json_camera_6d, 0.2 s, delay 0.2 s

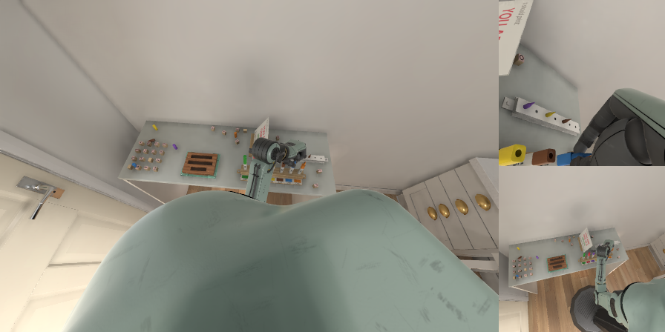R 198 -16 733, 38 58 72, 60 -75 28, 0, tips 18 45 148, 22 68 150, 8 54 76, -14 51 68. Base. Head -33 62. Camera 776, 0 -47 -88
{"arm": {"position": [0.198, -0.016, 0.733], "rotation": [-0.705, -0.327, 0.629, 0.599, -0.749, 0.281], "gripper": 0.000, "thumb": [0.018, 0.045, 0.148], "index": [0.022, 0.068, 0.150], "middle": [0.008, 0.054, 0.076], "ring": [-0.014, 0.051, 0.068]}, "base": [0.000, 0.000, 0.000], "head": [-0.576, 1.084]}

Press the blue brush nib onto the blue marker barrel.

{"arm": {"position": [0.199, -0.011, 0.741], "rotation": [-0.707, -0.325, 0.628, 0.600, -0.746, 0.289], "gripper": 0.001, "thumb": [0.023, 0.068, 0.139], "index": [0.027, 0.043, 0.139], "middle": [0.008, 0.054, 0.076], "ring": [-0.013, 0.051, 0.068]}, "base": [0.000, 0.000, 0.000], "head": [-0.575, 1.084]}
